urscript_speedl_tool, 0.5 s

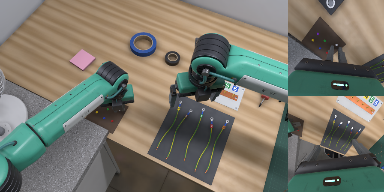R 141 621 310, 0 100 0, 99 0 16, 110. L -89 789 359, 0 100 0, 99 0 16, 15. Camera 819, 0 89 46, 100 0 0

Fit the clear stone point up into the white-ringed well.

speedl(in_tool([0.000, 0.000, 0.000, 0.00, 0.00, 0.00]), a=5) # right
rq_move(0) # right
speedl(in_tool([0.009, 0.001, 0.012, 0.00, 0.00, 0.00]), a=5) # left
rq_move(220) # left
